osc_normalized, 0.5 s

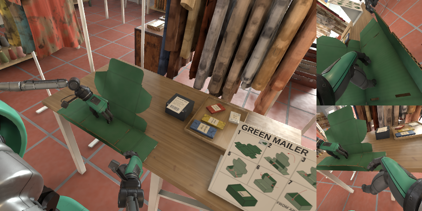R 326 -245 51, 12 77 -63, 99 -15 0, 54, tips 15 12 124, 24 81 125, 7 81 125, -10 40 66, -21 39 59. L 490 -1 18, 19 0 -98, -12 99 -2, 56, tips 13 -12 124, 23 -84 125, 6 -82 125, -9 -41 65, -21 -40 58. Base. Camera 26 -529 714, 68 32 -66, 49 -87 7

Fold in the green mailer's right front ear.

[-0.087, 0.195, -0.060, -0.038, 0.008, -0.098, -0.22, 0.000, -0.011, 0.000, 0.000, 0.011, 0.000, 0.000, 0.012, 0.000, 0.000, 0.000, 0.000, 0.000, 0.000, 0.000, 0.000, 0.000, 0.000, 0.000, 0.000, 0.000, -0.17, 0.000, 0.000, 0.000, 0.000, 0.000, 0.000, 0.000, 0.000, 0.000, 0.000, 0.000, 0.000, 0.000, 0.000, 0.000, 0.000, 0.000, 0.000]
